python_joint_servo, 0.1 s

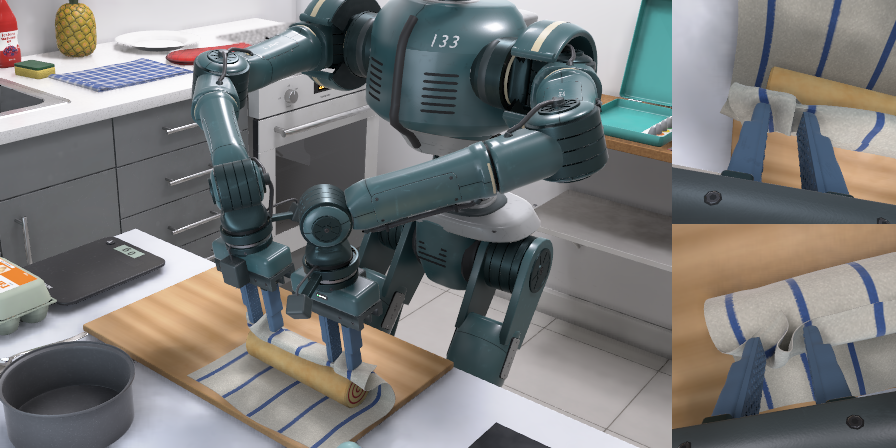R joints 87 -2 -103 54 -75 80 -126, 502 49 90, -17 6 -98, 1 100 6, 31. L joints 92 32 -110 79 -79 81 -135, 501 195 91, -17 4 -98, 0 -100 -4, 23. Torso joints 406. Base. Camera 1241 810 692, -70 -60 -40, -66 75 3
right.servo_j([1.510, -0.043, -1.800, 0.938, -1.301, 1.401, -2.195])
right.gripper.move(0.031)
left.servo_j([1.613, 0.562, -1.917, 1.384, -1.376, 1.408, -2.361])
left.gripper.move(0.023)
torso.move(0.406)
base.move(0.000, 0.000, 0.000)

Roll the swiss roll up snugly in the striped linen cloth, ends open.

right.servo_j([1.519, -0.037, -1.815, 0.942, -1.312, 1.416, -2.191])
right.gripper.move(0.038)
left.servo_j([1.618, 0.563, -1.928, 1.368, -1.391, 1.422, -2.381])
left.gripper.move(0.038)
